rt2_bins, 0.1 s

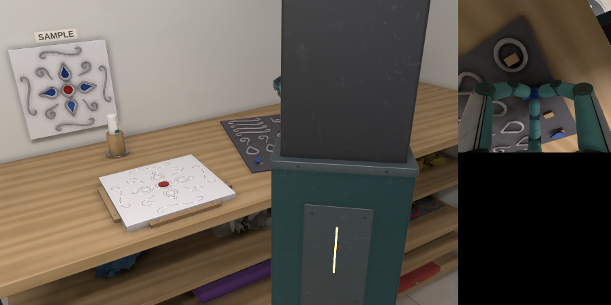R 328 90 12, 0 -1 -100, -84 54 0, 17, tips 0 -17 136, 14 8 137, -14 8 137. Base. Camera -808 30 538, 89 22 -41, 22 -97 -4

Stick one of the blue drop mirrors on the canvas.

0 128 130 132 128 128 130 252 128 128 128 128 128 128 128 128 128 128 128 128
